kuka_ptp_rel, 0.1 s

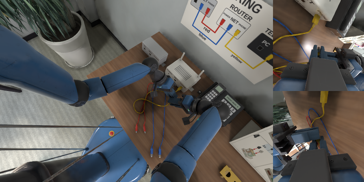R joints -8 16 68 44 -95 -13, 471 -6 81, -25 66 -71, 25 -66 -70, 14. L joints -9 2 87 41 -68 21, 496 11 80, 25 -66 -71, 25 -66 71, 12. Torso joints 761. Base. Camera 199 -70 754, 22 30 -93, 81 -59 0

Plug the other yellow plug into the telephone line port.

R: GRIP(0.0)
L: GRIP(29.9)
